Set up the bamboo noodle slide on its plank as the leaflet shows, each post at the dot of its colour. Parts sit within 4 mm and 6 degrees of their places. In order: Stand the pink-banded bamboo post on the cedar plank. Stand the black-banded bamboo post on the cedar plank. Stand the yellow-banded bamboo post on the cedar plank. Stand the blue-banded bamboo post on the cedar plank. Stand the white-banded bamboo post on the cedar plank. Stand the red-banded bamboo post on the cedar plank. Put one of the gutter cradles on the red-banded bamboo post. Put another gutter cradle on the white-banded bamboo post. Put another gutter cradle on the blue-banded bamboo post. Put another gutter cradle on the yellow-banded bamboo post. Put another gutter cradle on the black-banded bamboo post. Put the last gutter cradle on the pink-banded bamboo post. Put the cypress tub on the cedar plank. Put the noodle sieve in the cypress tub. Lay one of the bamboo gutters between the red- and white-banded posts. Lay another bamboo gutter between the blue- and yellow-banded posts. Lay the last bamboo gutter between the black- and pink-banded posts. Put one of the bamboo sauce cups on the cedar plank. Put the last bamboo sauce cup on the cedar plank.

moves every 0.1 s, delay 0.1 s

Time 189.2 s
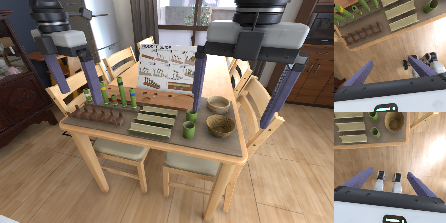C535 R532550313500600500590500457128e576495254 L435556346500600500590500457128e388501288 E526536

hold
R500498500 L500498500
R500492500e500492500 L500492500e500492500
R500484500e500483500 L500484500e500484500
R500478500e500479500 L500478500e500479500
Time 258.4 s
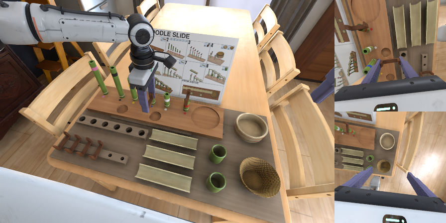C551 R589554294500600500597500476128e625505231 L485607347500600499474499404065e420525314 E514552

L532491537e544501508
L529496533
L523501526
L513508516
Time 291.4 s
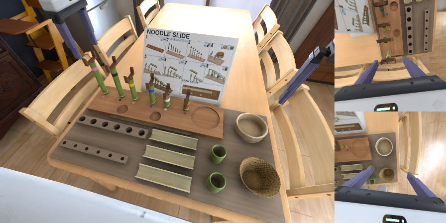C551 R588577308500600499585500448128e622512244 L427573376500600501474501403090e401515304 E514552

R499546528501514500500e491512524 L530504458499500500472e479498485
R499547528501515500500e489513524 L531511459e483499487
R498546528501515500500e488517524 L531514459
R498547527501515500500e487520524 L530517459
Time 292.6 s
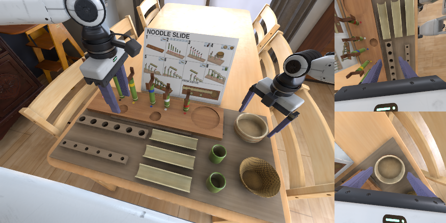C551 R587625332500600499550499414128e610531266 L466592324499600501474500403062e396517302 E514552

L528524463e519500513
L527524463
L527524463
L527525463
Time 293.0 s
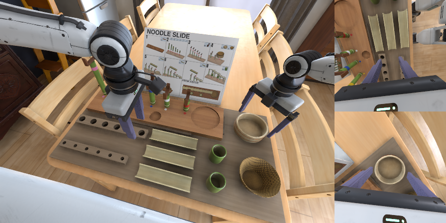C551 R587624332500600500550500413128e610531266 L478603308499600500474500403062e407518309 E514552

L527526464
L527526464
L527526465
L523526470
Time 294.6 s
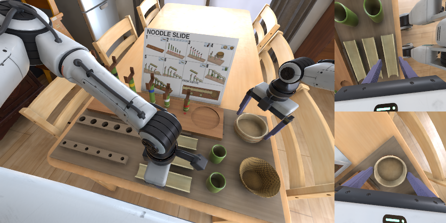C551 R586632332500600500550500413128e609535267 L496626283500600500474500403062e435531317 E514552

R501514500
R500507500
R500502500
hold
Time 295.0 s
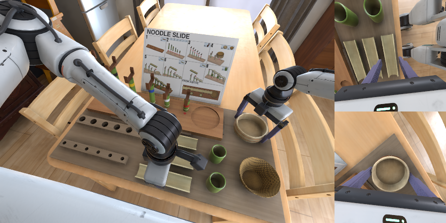C551 R587636332500600500550500414128e608537268 L496626283500600500474500403062e435531317 E514552

hold
R500500500500500500460
R500500500500500500460
R500500500500500500460
hold
R500500500500500500460
R500500500500500500490
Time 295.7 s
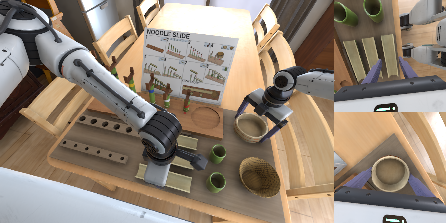C551 R587636332500600500550500414122e608537268 L496626283500600500474500403062e435531317 E514552

R500499500500500500490
R500495500500500500490
R498490501
R487484504e496488504
R474481507
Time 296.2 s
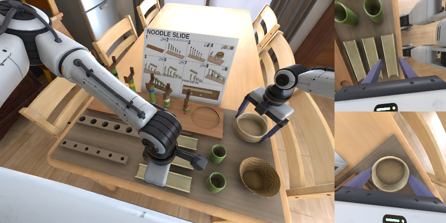C551 R586633333500600500550500413122e608535268 L496626283500600500474500403062e435531317 E514552

R463482511
R456485513
R452488514
R451490514e469497519
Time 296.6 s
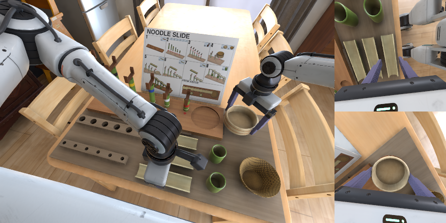C551 R569626338500600500550500413122e598532276 L496626283500600500474500403062e435531317 E514552

R452493514e465496519
R454495514
R460501512
R469507510
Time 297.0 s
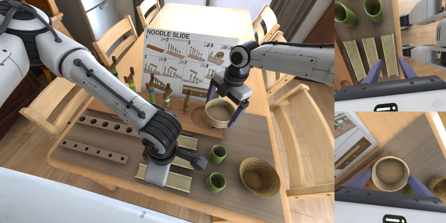C551 R548623344500600499550499413122e582533283 L496626283500600500474500403062e435531317 E514552

R483512506
R494513502
R500508500
R500502500
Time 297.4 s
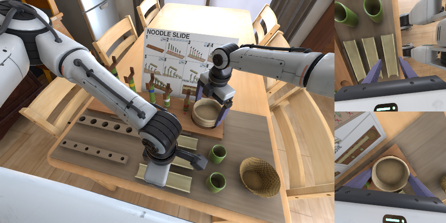C551 R541628346500600500550500413122e578537285 L496626283500600500474500403062e435531317 E514552

hold
hold
hold
R500503500
R500506500
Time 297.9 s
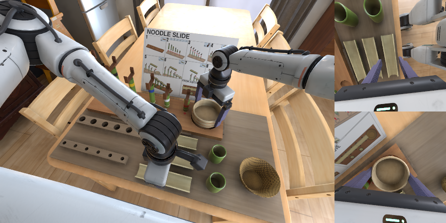C551 R541629346500600500550500413122e578537285 L496626283500600500474500403062e435531317 E514552

R500509500
R500509500501500500510
R500505500
R501501500
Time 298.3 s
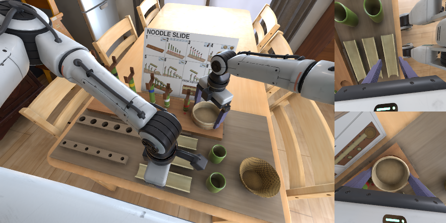C551 R541632346500600500550500414124e577539285 L496626283500600500474500403062e435531317 E514552

hold
hold
hold
R500493500
R500486500
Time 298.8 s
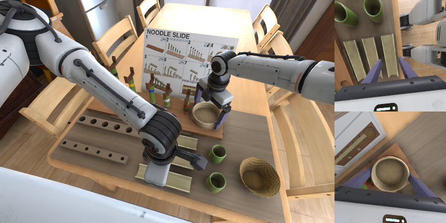C551 R542632346500600501550501414128e578539284 L496626283500600500474500403062e435531317 E514552

R500481500
R501479498e504484500
R507480487
R513483474
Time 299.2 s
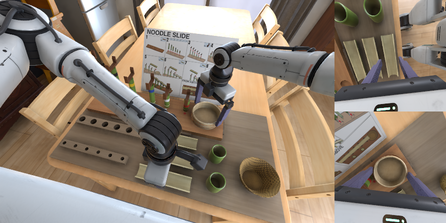C551 R542624345500600501550501414128e582532283 L496626283500600500474500403062e435531317 E514552

R518487463499500500500
R521490457
R523492454e538482475
R524493454
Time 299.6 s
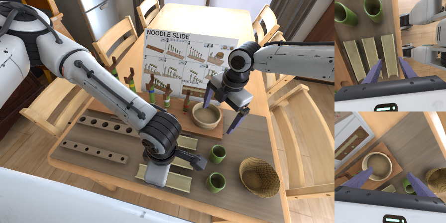C551 R550618328500600501550501414128e599524274 L496627283500600500474500403062e435531317 E514552

R523494454
R523495453
R523497453
R524498453
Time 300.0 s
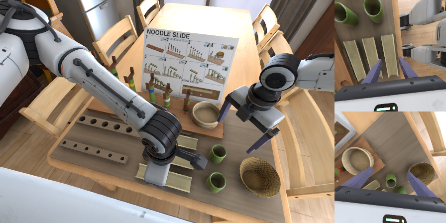C551 R560615308500600501550501414128e615520259 L496626283500600500474500403062e435531317 E514552

R524499453e527498462
R523500455e523498462
R519505461
R515509469e515512472
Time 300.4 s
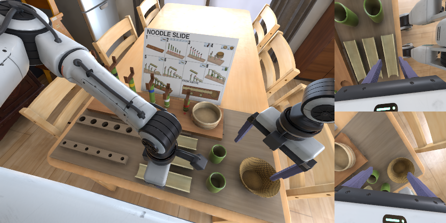C551 R570615288500600501550501414128e625520242 L496626283500600500474500403062e435531317 E514552

R509513482e508516486
R504514494e502513498
R501509500
hold
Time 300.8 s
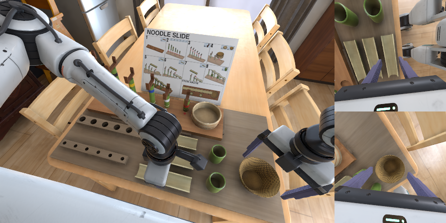C551 R573620282500600500550500414128e628525238 L496626283500600500474500403062e435531317 E514552

hold
hold
hold
R499506500
R499512499
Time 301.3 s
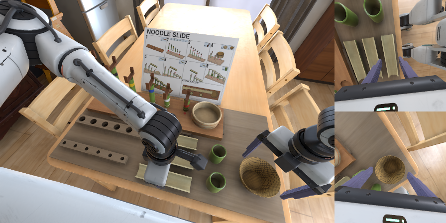C551 R573621282500600500550500414128e628525239 L496626283500600500474500403062e435531317 E514552

R499515499
R500514500
R500512501
R500509500
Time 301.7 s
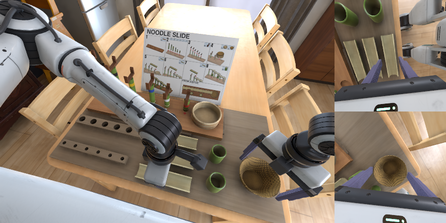C551 R573627282500600500550500413128e627528241 L496626283500600500474500403062e435531317 E514552

hold
R500501500
hold
hold
R500500500499500500460
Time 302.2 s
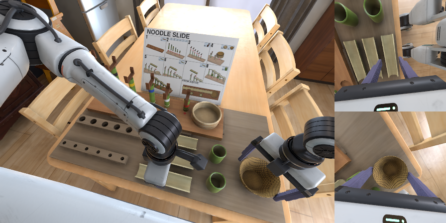C551 R573629282500600500550500414128e627529241 L496626283500600500474500403062e435531317 E514552

R500500500499500500460
R500500500500500500460
R500500500500500500460
R500500500500500500490
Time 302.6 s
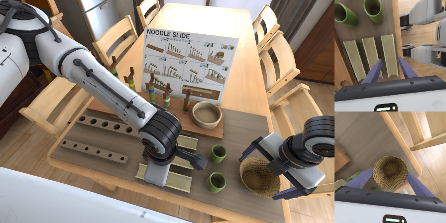C551 R573629282500600499550499414122e627529241 L496626283500600500474500403062e435531317 E514552

R500500500500500500490
R500497500500500500490
R500493500
R498484506
R493472516
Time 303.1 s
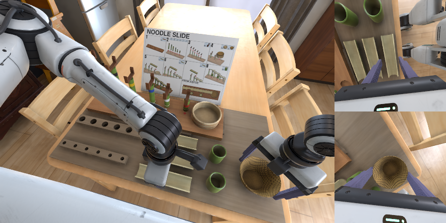C551 R573627282500600499550499414122e627527241 L496626283500600500474500403062e435531317 E514552

R487467527e489482519
R482471536500500500500e482483529
R479477543e477486534
R477482546
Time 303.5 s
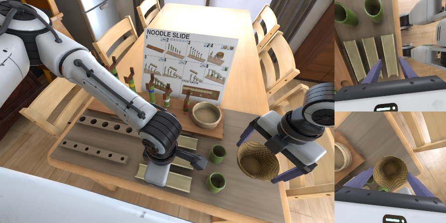C551 R567614295500600499550499414122e620521253 L496626283500600500474500403062e435531317 E514552

R477485547
R477489547
R477492548
R476495548
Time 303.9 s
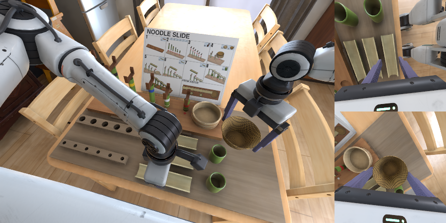C551 R556608316500600498550498414122e606520268 L496626283500600500474500403062e435531317 E514552

R476499548
R477502549e459509527
R479507545e458511524
R482512538e461513519
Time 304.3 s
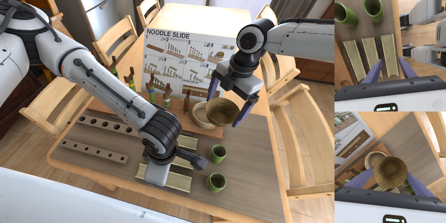C551 R546607337500600498550498414122e587524281 L496626283500600500474500403062e435531317 E514552

R488516526e473513511
R496516512e488511505
R501513503e499508501
R502509500
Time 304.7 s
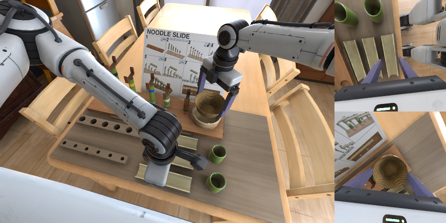C551 R541614346500600499550499414122e580529284 L496626283500600500474500403062e435531317 E514552

R501505500
R500503500
hold
hold
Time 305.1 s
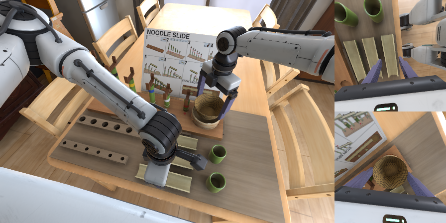C551 R542616346500600499550499413122e580531284 L496626283500600500474500403062e435531317 E514552

R500503499
R499507499
R499512500
R500514500
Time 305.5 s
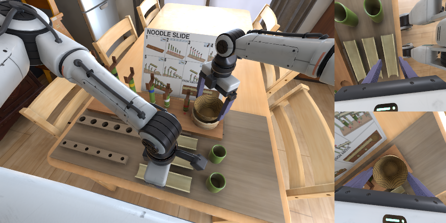C551 R541619346500600499550499414122e579532284 L496626283500600500474500403062e435531317 E514552

R500514500
R500511500501500500510
R500506500
hold
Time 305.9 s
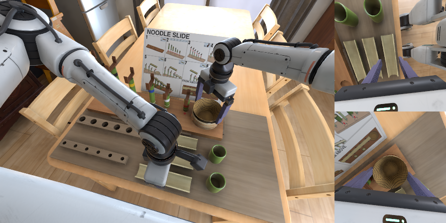C551 R541623346500600500550500413122e579535284 L496626283500600500474500403062e435531317 E514552

hold
hold
hold
R500491500 L500506500
R501482498 L499513500
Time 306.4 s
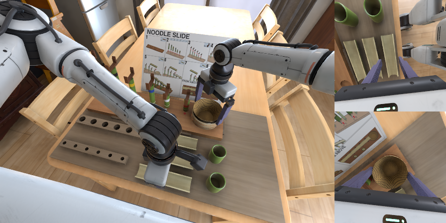C551 R541623346500600500550500414128e580534284 L496626283500600500474500403062e435532317 E514552

R509477491 L499518499
R518476482e528478488 L500521500
R527476475e536476482 L501519500
R531477470 L501513500
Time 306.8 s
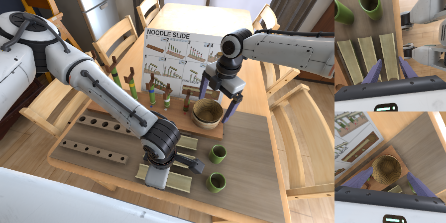C551 R547613340500600501550501414128e591525279 L496634283500600500474500403062e436537317 E514552

R532478468 L500507500
R532479467
R533479467
R534479467e531488468
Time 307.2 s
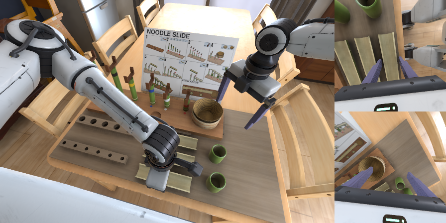C551 R561603326500600501550501414128e608519266 L496637283500600500474500403062e437538317 E514552

R534480467e529488465
R533480467e527491463
R533480467e525495462
R534481467e523497460
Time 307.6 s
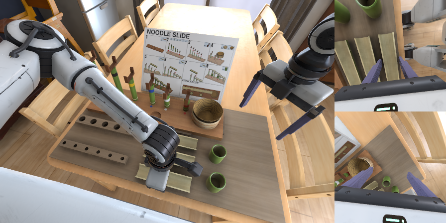C551 R575594312500600501550501414128e621515249 L496637283500600500474500403062e437538317 E514552

R534481467
R534481466
R534480466
R533481467
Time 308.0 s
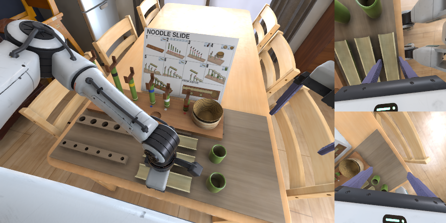C551 R590586297500600501550501414128e629516229 L496637283500600500474500403062e437538317 E514552

R528484472
R522488479
R513494488
R504498496
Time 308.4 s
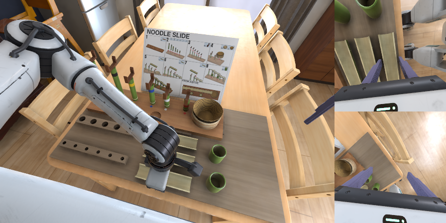C551 R601579286500600501550501414128e632520217 L496637283500600500474500403062e437538317 E514552

hold
hold
L500500500500500500460
L500500500500500500460
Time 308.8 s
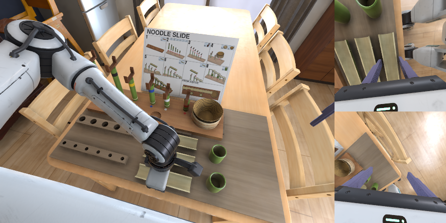C551 R601579286500600500550500414128e632520218 L496637283500600500474500403062e437538317 E514552

L500500500500500500460
L500500500500500500460
L500500500500500500490
L500500500500500500490
L500499500500500500490
L500494500
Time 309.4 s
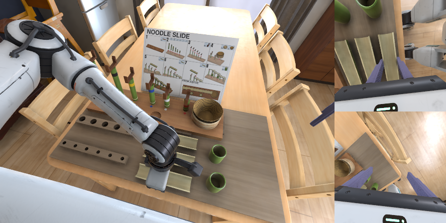C551 R601579286500600500550500414128e632520218 L496637283500600500474500403046e437538317 E514552

L500487502
L502479512501500501500
L504473525501500502500
L506471535500500502500
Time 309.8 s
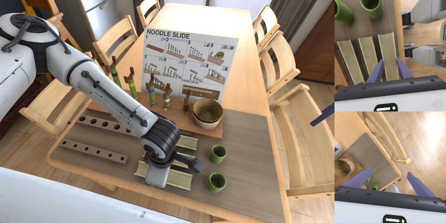C551 R601579286500600500550500414128e632520218 L496630287499600501474501403046e435532317 E514552

L507472541500500502500e495478498
L508475545501500502500
L509476546501500503500
L508478546
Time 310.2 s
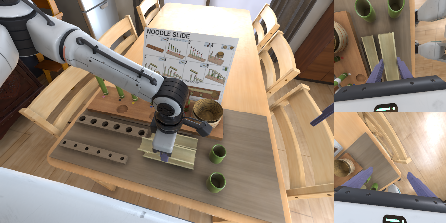C551 R601579286500600500550500414128e632520218 L499618305496600501474500403046e433524317 E514552

L508479547501500502500
L509480548502500502500
L510481548502500502500e517494500
L509483548502500502500e519495500
